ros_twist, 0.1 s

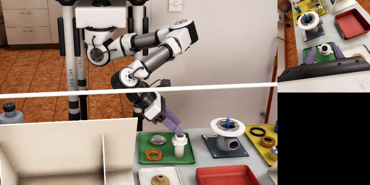R 678 264 113, 5 73 -68, 100 -6 0, 52. Camera 1633 124 663, -91 2 -41, 2 100 0

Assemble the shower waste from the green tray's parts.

twist: {linear: {x: 0.001, y: 0.001, z: -0.076}, angular: {x: 0.00, y: 0.00, z: 0.00}}
gripper: {position: 0.052}
